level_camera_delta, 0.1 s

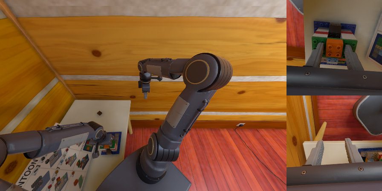R 13 491 464, 0 100 0, 7 0 -100, 43. L -237 669 187, 0 100 -1, -100 0 -4, 43. Base. Camera 1525, 0 73 68, 100 0 0

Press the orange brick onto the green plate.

R500500500 L500500500500500500501 B500500500
